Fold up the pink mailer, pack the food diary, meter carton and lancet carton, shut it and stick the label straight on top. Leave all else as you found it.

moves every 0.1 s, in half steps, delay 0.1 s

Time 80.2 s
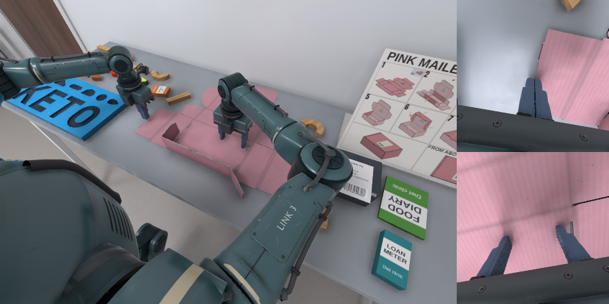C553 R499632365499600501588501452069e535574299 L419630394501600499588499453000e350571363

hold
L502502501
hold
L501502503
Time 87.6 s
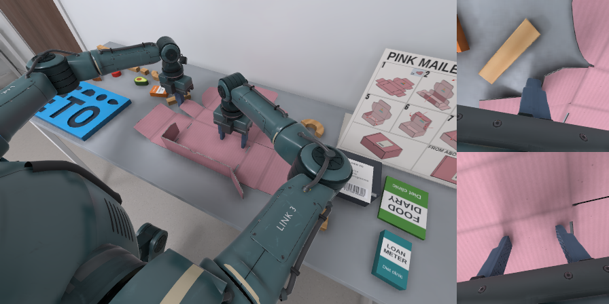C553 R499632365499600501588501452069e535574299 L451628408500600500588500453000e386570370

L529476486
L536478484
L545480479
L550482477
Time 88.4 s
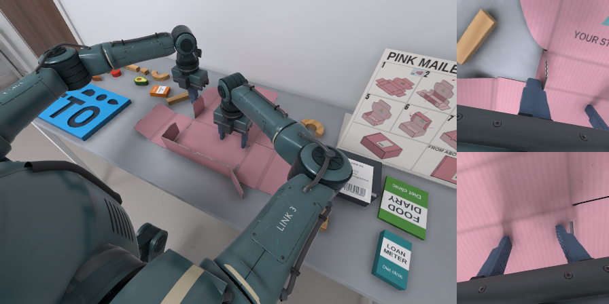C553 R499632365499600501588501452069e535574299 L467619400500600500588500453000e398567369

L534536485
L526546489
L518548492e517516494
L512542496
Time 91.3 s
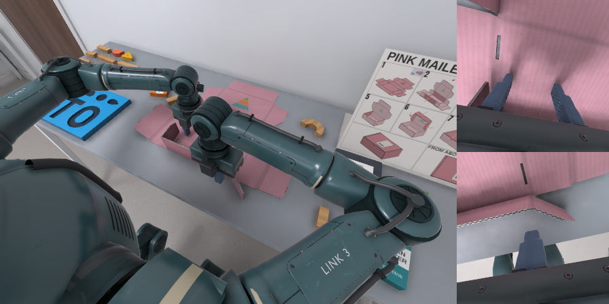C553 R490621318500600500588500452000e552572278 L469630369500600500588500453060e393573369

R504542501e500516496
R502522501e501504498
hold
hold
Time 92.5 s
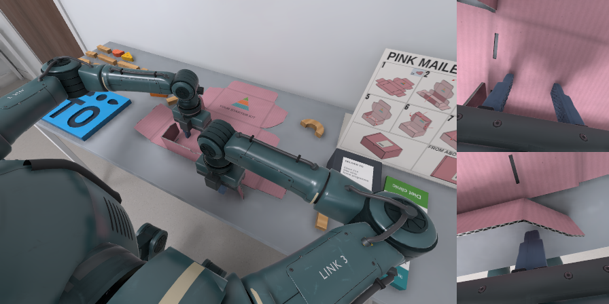C553 R493629317500600500588500452000e554574274 L469632368501600501589500454059e393573369

R564504508500500500540
R569502521500500500540
R571502532500500500540
R558500544500500500540
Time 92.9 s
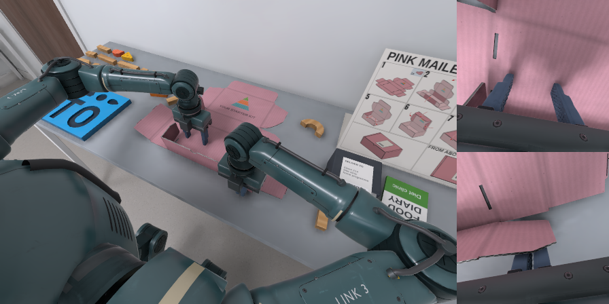C553 R506630318500600500587500451009e558573264 L469632368501600501589500454059e393573369

R540500552500500500540
R518500559500500500533
R500500560
R483500549
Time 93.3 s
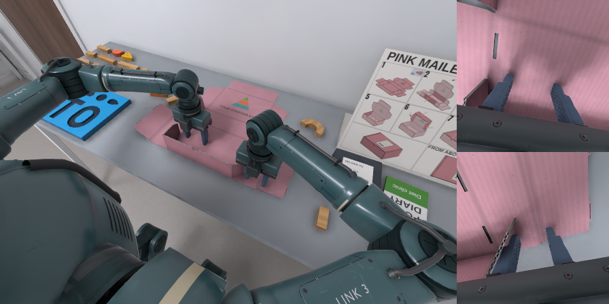C553 R515630330500600500587500451050e556573269 L469632368500600501589500454059e393573369

R471502536
R460502525
R451502515
R452502503e484496530
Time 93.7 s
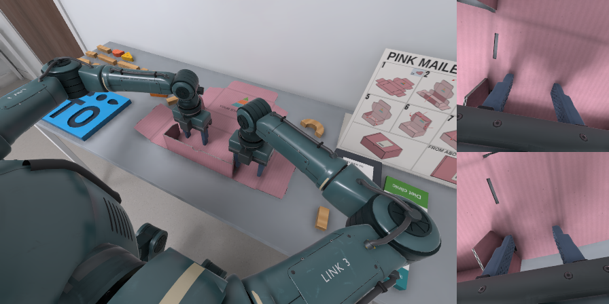C553 R509630336500600500587500451060e553574276 L469632368500600501589500454059e393573369

R457502494
R468500489
R477502489
R488502493
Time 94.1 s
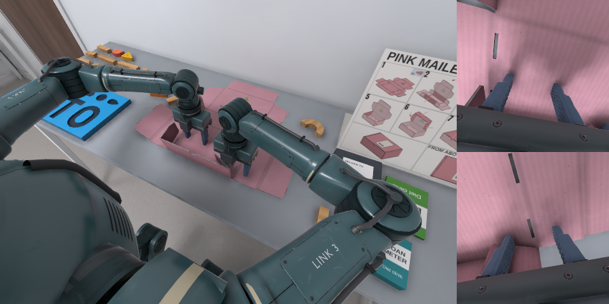C553 R500630335500600500587500451060e550573281 L469632368500600501589500454059e393573369

R496502499
hold
R506502502
R532498512
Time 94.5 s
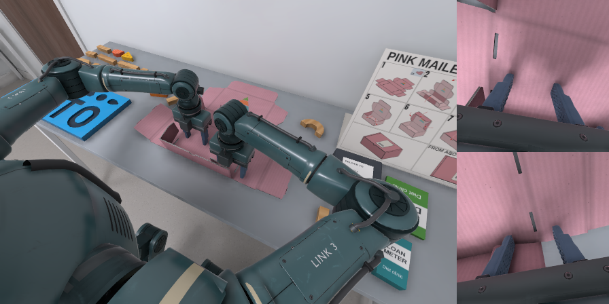C553 R498630334500600500587500451060e550574281 L469632368500600501589500454059e393573369

R559496519
R569496505
R571498489498500499460
R582500478498500499460
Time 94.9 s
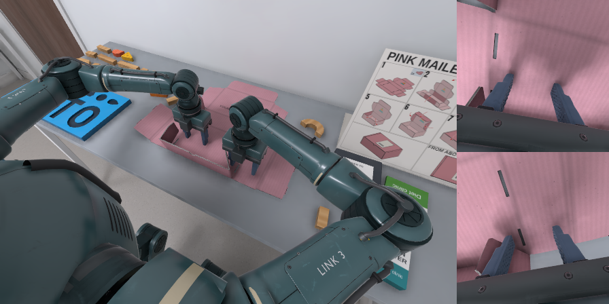C553 R508629336500600500587500451060e553573276 L469632368500600501589500454059e393573369

R592498474500500500460
R597498471500500500460
R596498473500500500462e520484439
R589498477
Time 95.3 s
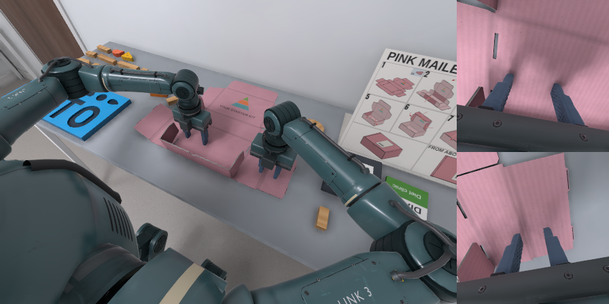C553 R527628330500600500587500451029e558572263 L469632368501600501589500454059e393573369

R575500480
R550512487
R526522495
R511518500
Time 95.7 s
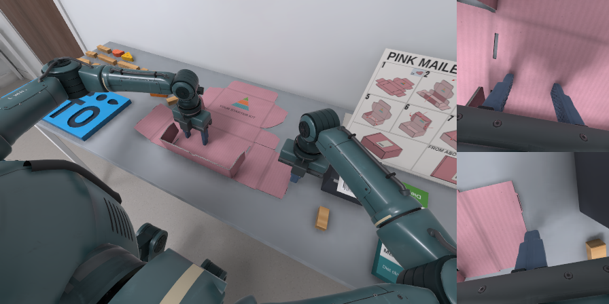C553 R544629326500600501587500451000e561570253 L469632368500600501589500454059e393574369

hold
hold
hold
hold
hold
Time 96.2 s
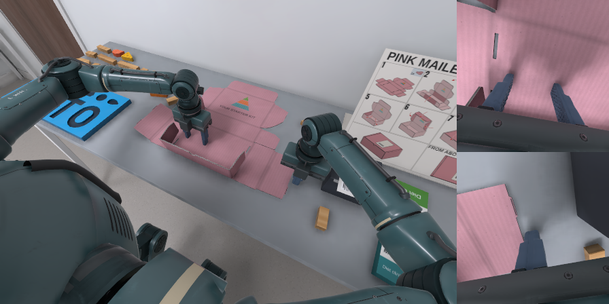C553 R544630325500600501587500451000e561571253 L469632368500600501589500454059e393574369

hold
R501504503
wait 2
R501502503
hold
R500508504497500501500
R499514508
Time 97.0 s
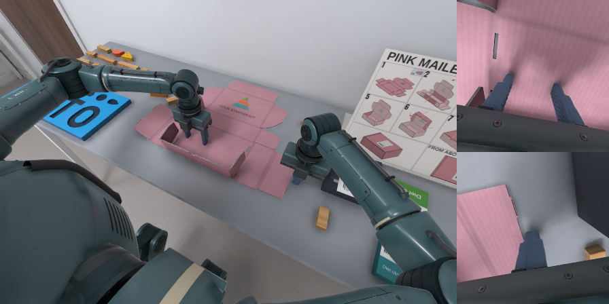C553 R544631326500600501587500451000e560571254 L469632368500600501589500454059e393574369

R498516506
R499510504
R493504506
R488504508
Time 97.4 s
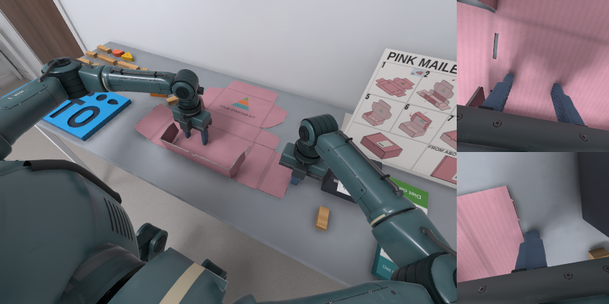C553 R544633327500600500587500451000e560572255 L469632368500600501589500454059e393574369

R488504508
R493502506
R493496506
R491488505
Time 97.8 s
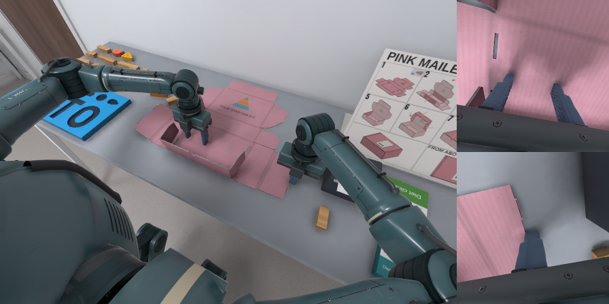C553 R543633327501600499587499451000e560572256 L469632368500600501589500454059e393574369

R491478507
R488472508
R483468511
R480466514
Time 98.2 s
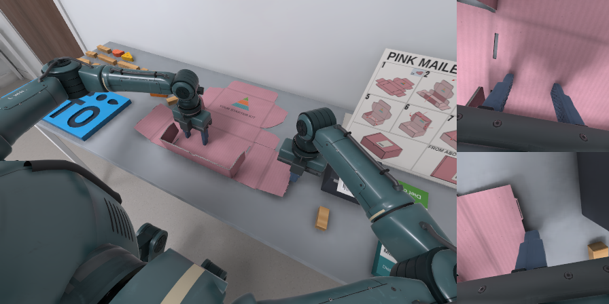C553 R542627327501600499587498451000e560570257 L469632368500600501589500454059e393574369

R474466518
R469468520
R465474523
R465482523
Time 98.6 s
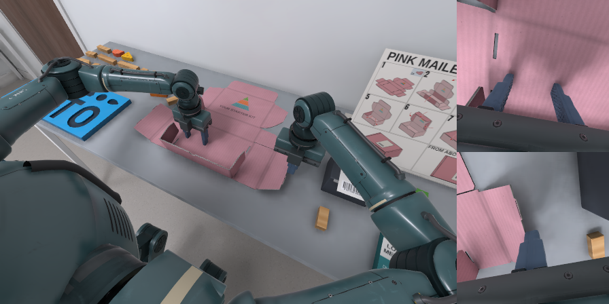C553 R538619330501600499587498451000e559567261 L469632368500600501589500454059e393574369

R476494517
R490504509
hold
hold
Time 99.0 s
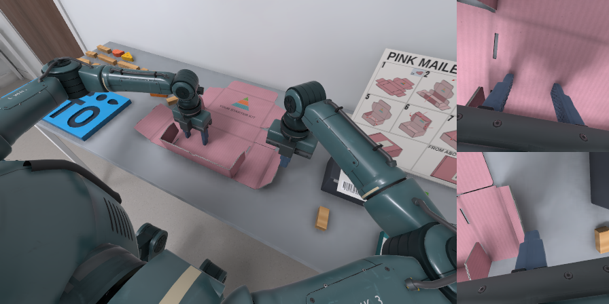C553 R534617332500600499587499452000e559567263 L469632368500600501589500454059e393574369

hold
R519502495
R537502493
R546504526e497490512
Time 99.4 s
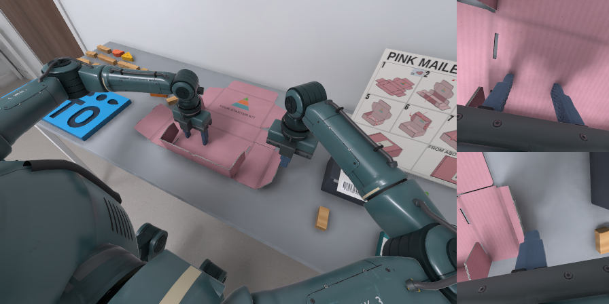C553 R536617331500600499588500452000e559567260 L469632368500600501589500454059e393574369

R542506564
R523506584
R504506588
R489510588
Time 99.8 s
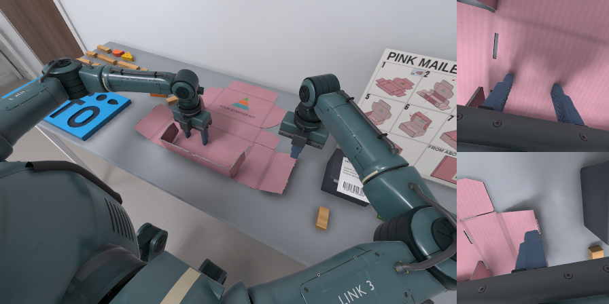C553 R543618345500600499587500452000e554567274 L469632368500600501589500454059e393574369

R482520583
R486540559
R490556531
R496552511
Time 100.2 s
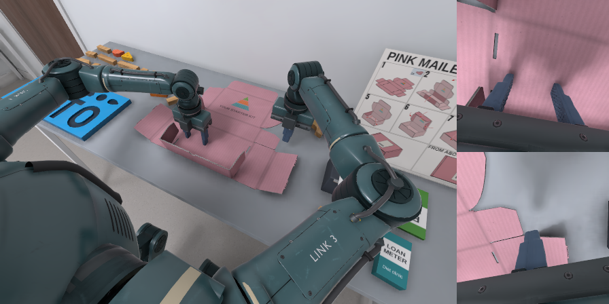C553 R540624359500600499587500451000e547570286 L469632368500600501589500454059e393574369

R500538504
R501522503
hold
hold
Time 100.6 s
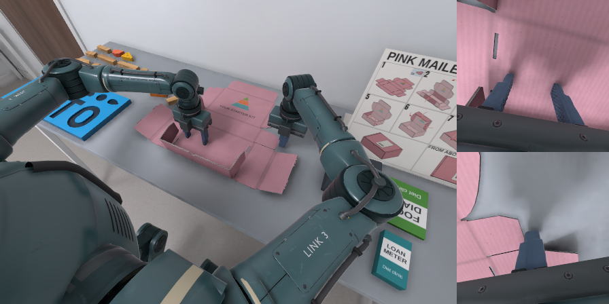C553 R539630360500600500587500451000e547572286 L469632368500600501589500454059e393574369

hold
R500510506500498500500
R499516508500496500500
R500516506
R500510504
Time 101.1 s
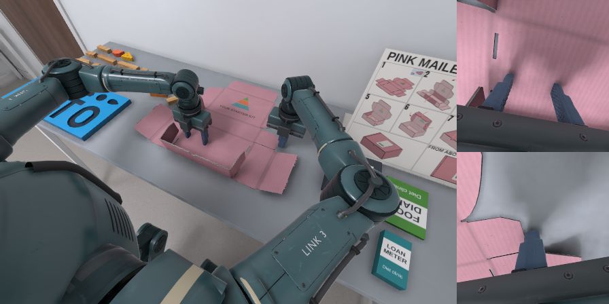C553 R539632361500600500588500453000e546573287 L469632368500600501589500454059e393574369

R496506505
R491504507
R491504507
R491502507
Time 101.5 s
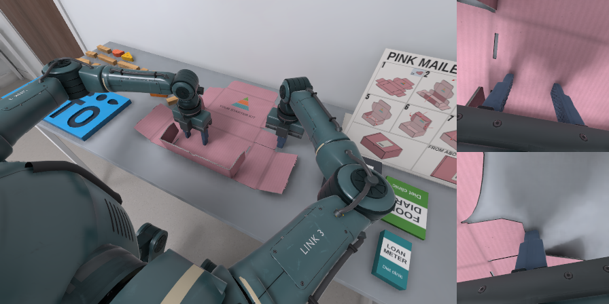C553 R538633361500600500588500453000e546574288 L469632368500600501589500454059e393574369

R491496507
R491488507e499486504
R489476506
R486468509
